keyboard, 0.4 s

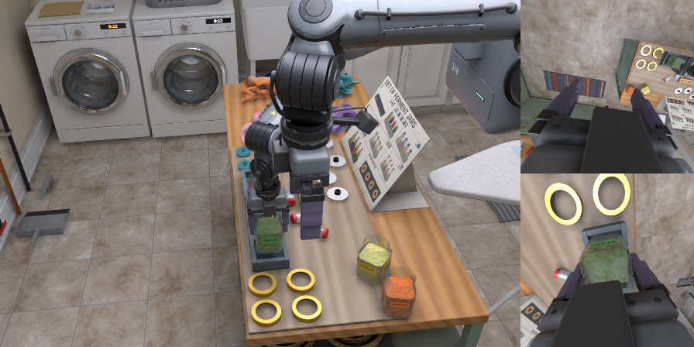R -5 991 1097, 0 100 0, -100 0 -9, 80. L 51 515 612, 0 100 0, -10 0 100, 94. Base. Camera 1121, -2 59 81, 100 3 0

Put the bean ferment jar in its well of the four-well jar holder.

R> f14 s1 q1 x10
